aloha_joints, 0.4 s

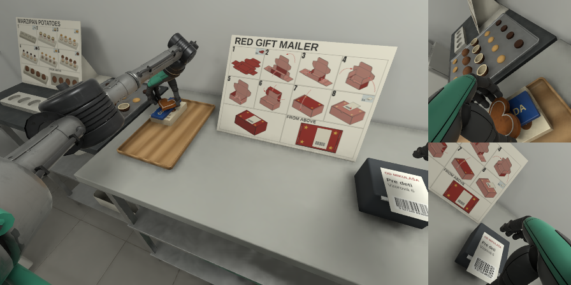R joints 64 78 -49 142 53 -78 62, 428 -217 1042, 15 0 -99, 99 0 15, 96, tips 15 -12 123, 21 106 124, 4 106 125, -13 107 122, -28 103 103. L joints 82 31 -65 40 32 -96 94, 645 443 942, 0 0 -100, -1 -100 0, 69, tips 13 -1 125, 21 -84 125, 4 -86 125, -13 -80 122, -28 -81 109. Torso joints 266. Base. Head 22 38. Camera 125 32 1324, 66 29 -69, 37 -93 -4
[1.436, 0.536, -1.137, 0.700, 0.553, -1.667, 1.632, 0.72, 0.013, -0.001, 0.125, 0.021, -0.084, 0.125, 0.004, -0.086, 0.125, -0.013, -0.080, 0.122, -0.028, -0.081, 0.109, 1.111, 1.366, -0.859, 2.483, 0.932, -1.368, 1.086, 1.00, 0.015, -0.012, 0.123, 0.021, 0.106, 0.124, 0.004, 0.106, 0.125, -0.013, 0.107, 0.122, -0.028, 0.103, 0.103, 0.266, 0.000, 0.000, 0.000, 0.383, 0.665]

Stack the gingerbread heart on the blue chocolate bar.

[1.418, 0.533, -1.136, 0.694, 0.549, -1.646, 1.640, 0.56, 0.014, -0.019, 0.125, 0.020, -0.074, 0.124, 0.005, -0.079, 0.124, -0.013, -0.079, 0.122, -0.028, -0.081, 0.109, 1.112, 1.363, -0.860, 2.481, 0.932, -1.370, 1.086, 1.00, 0.015, -0.012, 0.123, 0.021, 0.105, 0.124, 0.004, 0.106, 0.125, -0.013, 0.107, 0.122, -0.028, 0.104, 0.102, 0.266, 0.000, 0.000, 0.000, 0.382, 0.665]
